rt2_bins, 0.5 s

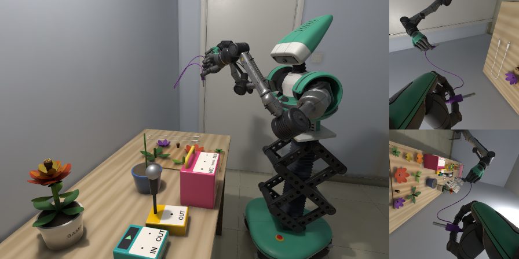R 544 -177 445, 86 12 -50, -13 99 0, 2, tips 17 34 106, 20 58 107, 6 45 63, -10 43 56, -22 42 50. L 563 166 415, 85 -14 -52, 16 99 0, 3, tips 17 -34 106, 18 -58 108, 6 -45 62, -10 -43 56, -22 -42 50. Base. Camera 577 1188 527, 1 -94 -33, -100 -1 1

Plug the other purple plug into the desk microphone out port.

0 132 130 136 128 124 129 255 128 128 128 128 128 128 128 128 128 128 128 128 128 128 128 131 140 132 127 123 129 255 129 129 128 128 128 128 128 128 128 128 128 128 128 128 128 128 128 128
